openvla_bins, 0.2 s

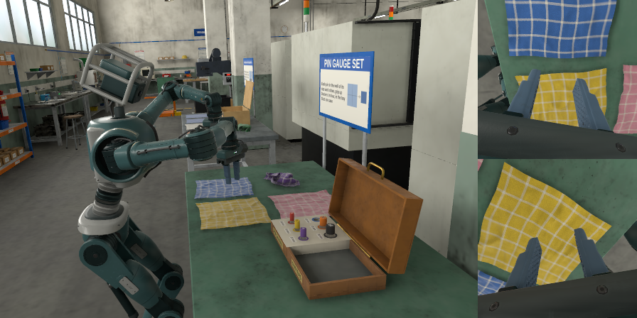R -23 76 1434, 9 96 25, -62 25 -75, 41. L -97 -68 1729, 8 93 36, 99 -3 -15, 41. Base. Camera 634, -5 -96 -26

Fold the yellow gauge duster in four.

130 143 132 130 152 136 95 135 155 122 125 117 126 94 128 128 128
